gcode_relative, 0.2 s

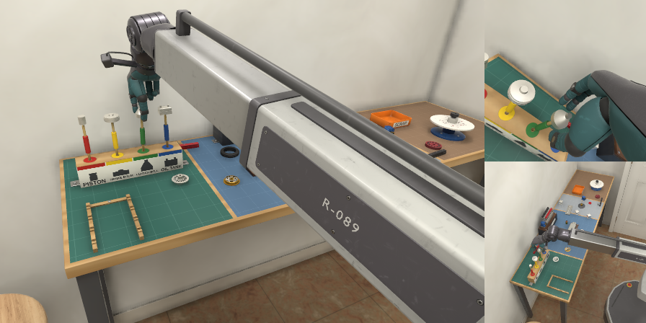R 795 371 169, -1 0 -100, 96 27 -1, 42, tips 15 19 122, 24 76 123, 7 76 123, -9 31 78, -18 32 70. Base. Camera -29 282 475, 86 -18 -48, -18 -98 4

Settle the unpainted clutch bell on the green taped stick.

G91 G1 X0.0 Y0.0 Z0.0 A0.0 B0.0 C0.0 S31.8
M100 (thumb) 0.0 6.2 0.0
M100 (index) 0.0 -5.1 0.0
M100 (middle) 0.0 -6.0 0.0
